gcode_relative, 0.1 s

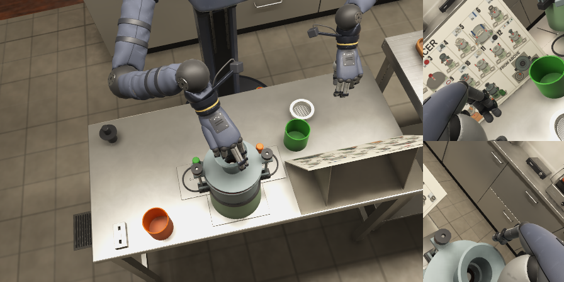R 605 -179 341, -1 2 -100, 97 22 -1, 96, tips 15 -12 123, 23 102 125, 6 106 125, -10 40 66, -22 39 59. L 442 234 171, 0 0 -100, -96 27 0, 27, tips 15 -26 124, 23 -68 126, 6 -68 125, -10 -40 66, -21 -39 60. Base. Camera 1023 -286 1178, -47 7 -88, 32 94 -9

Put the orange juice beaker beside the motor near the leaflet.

T1 G91 G1 X-0.2 Y-1.1 Z4.9
T1 M100 (middle) 0.1 -1.3 0.3
T2 G91 G1 X0.0 Y0.0 Z0.0 A0.0 B0.0 C0.0 S27.2
